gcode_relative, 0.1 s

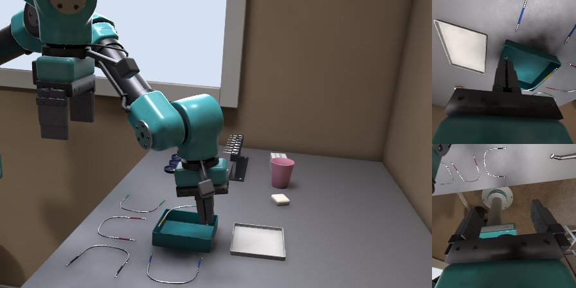R 546 -217 260, 0 0 -100, 0 -100 0, 94. L 762 -103 66, 17 1 -99, -99 -2 -17, 2. Camera 815 -846 443, -6 95 -30, 99 8 6

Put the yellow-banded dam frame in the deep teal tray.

T2 G91 G1 X-0.7 Y0.3 Z-8.0 A0.0 B0.0 C0.0 S0.0
